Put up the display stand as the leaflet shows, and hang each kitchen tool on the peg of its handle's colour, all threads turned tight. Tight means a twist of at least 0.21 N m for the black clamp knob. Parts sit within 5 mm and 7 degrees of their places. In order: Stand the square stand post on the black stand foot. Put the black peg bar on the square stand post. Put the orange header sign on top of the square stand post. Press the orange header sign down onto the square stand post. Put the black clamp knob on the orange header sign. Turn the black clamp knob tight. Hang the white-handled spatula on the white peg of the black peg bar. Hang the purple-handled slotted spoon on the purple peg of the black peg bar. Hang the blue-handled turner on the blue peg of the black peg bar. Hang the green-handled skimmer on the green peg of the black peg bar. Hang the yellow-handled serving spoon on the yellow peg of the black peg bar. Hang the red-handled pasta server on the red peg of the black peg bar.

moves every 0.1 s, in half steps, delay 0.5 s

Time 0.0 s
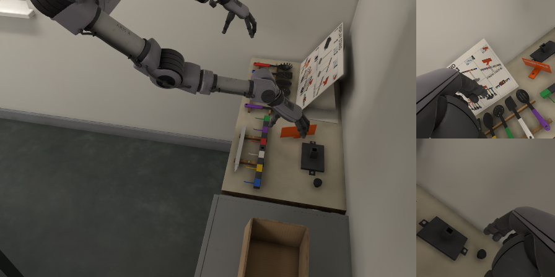C546 R569729488500600500598500480096t515488623i526605624m505606625r484606622l460602603e469654472 L529696594500600500402500520096t515512623i526395624m505394625r484394622l460398603e430644633

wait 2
Lr501511501l500502501
Lr504542494l505524507
Lr505563467l511553495
Lr503550447l512560467
Lr501522457l507538454
Lr500504479l501510466
Lr500501493l499498485
Lr500500495l500499494
R500502493 Ll500500496
R497506482499502497500 Ll500501498
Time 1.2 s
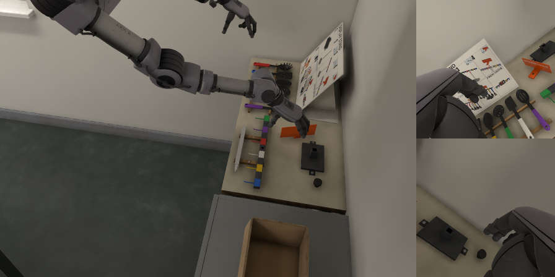C546 R569729488500600500598500480096t515488623i526605624m505606625r484606622l460602603e469654472 L529696594500600500402500520096t515512623i526395624m505394625r489460580l473460586e430644633

R493512460497506493500
R485518434494508491500
R481522412491510487500
R474524400491512485500
R458520395487510482500
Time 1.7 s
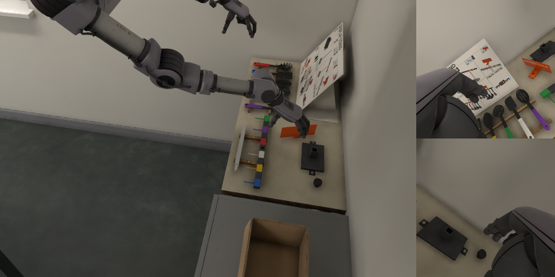C546 R569729487500600500598500480096t515488623i526605624m505606625r484606622l460602603e469654471 L529696594500600500402500520096t515512623i526395624m505394625r489460566l473462560e430644633

R448510400485508483500
R434500417480508487500
R419486434476508489500
R406474454477506492500
R398466466477506495500
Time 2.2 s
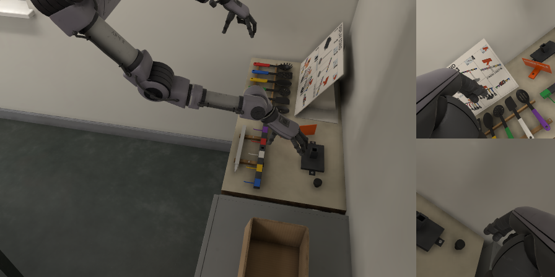C546 R564734465511599493595487472096t515488623i526605624m505606625r484606622l460602603e455665463 L529696594500600500402500520096t515512623i526395624m505394625r489460566l473463560e430644633

R393460470479506496500
R393458470483504494500
R396460466487502494500
R395462464490500496500
R394462461489496498500
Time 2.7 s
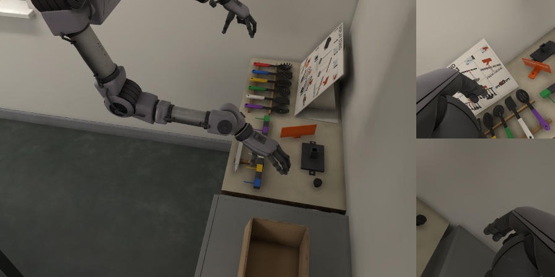C546 R543730445521594473591471470096t515488623i526605624m505606625r484606622l460602603e427674463 L529696594500600500402500520096t515512623i526395624m505394625r489460566l473463560e430644633

R397462460489492502500
R407466464490490505500
R421470468488490507500
R440478476490492508500
R464486486494494506500
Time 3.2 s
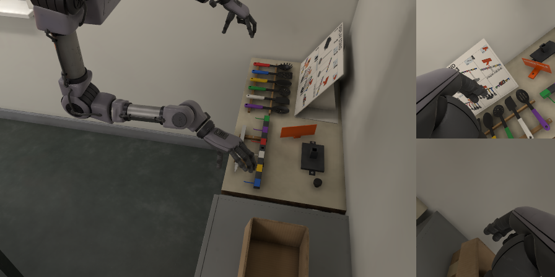C546 R514719436526588461589462473096t515488623i526605624m505606625r484606622l460602603e395673459 L529696594500600500402500520096t515512623i526395624m505394625r489460566l473463560e430644633

R483492494
R494498498499500502500
hold
hold
hold
